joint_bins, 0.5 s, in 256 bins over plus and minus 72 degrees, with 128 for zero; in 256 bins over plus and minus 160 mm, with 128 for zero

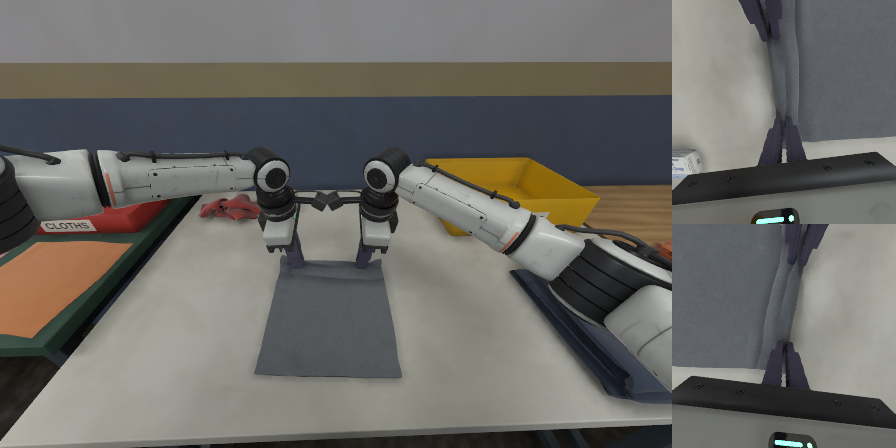R joints 78 16 -71 72 68 -90 -37, 593 -62 32, 19 9 -98, 98 -2 19, 7. L joints 101 20 -110 74 99 -67 -39, 595 91 31, 19 -9 -98, -98 2 -19, 7. Torso joints 285. Base. Head 0 35. Camera 158 0 450, 81 0 -58, 0 -100 0

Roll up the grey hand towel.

128 138 122 155 114 135 145 4 137 136 120 155 107 143 153 10 128 128 128 128 128 128
